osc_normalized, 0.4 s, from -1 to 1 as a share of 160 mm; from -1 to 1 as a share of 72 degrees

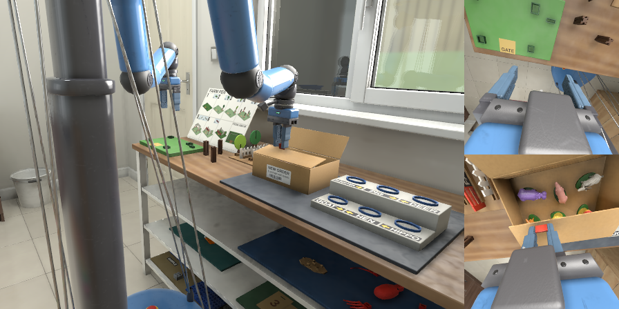R 496 -46 128, 0 0 -100, 4 -100 0, 24. L 346 450 210, 0 0 -100, 0 -100 0, 94. Base. Camera -309 -744 372, 62 74 -26, 77 -64 3

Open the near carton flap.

[-0.209, -0.009, 0.201, 0.003, -0.084, 0.001, 0.52, 0.000, 0.000, 0.000, 0.000, 0.000, 0.000, -1.00, 0.000, 0.000, 0.000]
